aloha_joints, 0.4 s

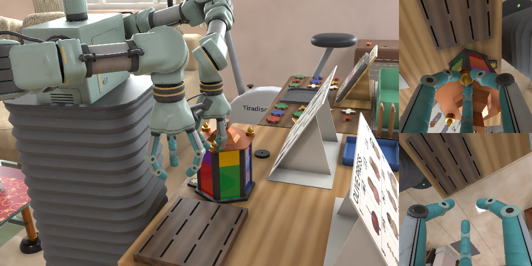R joints 125 67 -120 113 -111 105 -104, 416 -381 1020, 0 0 -100, 39 -92 0, 44, tips 0 -30 147, 26 15 147, -26 15 147. L joints 107 -6 -113 89 -94 79 -105, 434 -107 943, 0 1 -100, -98 -18 0, 20, tips 0 18 146, 13 -11 145, -18 -5 145. Torso joints 359. Base. Camera 664 -1076 1412, -25 88 -40, 97 24 -6
[1.876, -0.101, -1.968, 1.550, -1.632, 1.386, -1.832, 0.14, 0.000, 0.018, 0.146, 0.013, -0.011, 0.145, -0.018, -0.005, 0.145, 2.178, 1.168, -2.099, 1.971, -1.933, 1.841, -1.813, 0.31, 0.000, -0.030, 0.147, 0.026, 0.015, 0.147, -0.026, 0.015, 0.147, 0.359, 0.000, 0.000, 0.000]

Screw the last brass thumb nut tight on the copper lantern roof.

[1.876, -0.100, -1.968, 1.552, -1.633, 1.385, -1.836, 0.20, 0.000, 0.022, 0.146, 0.017, -0.013, 0.146, -0.022, -0.008, 0.146, 2.178, 1.167, -2.099, 1.971, -1.933, 1.841, -1.813, 0.31, 0.000, -0.029, 0.147, 0.026, 0.015, 0.147, -0.026, 0.015, 0.147, 0.359, 0.000, 0.000, 0.000]
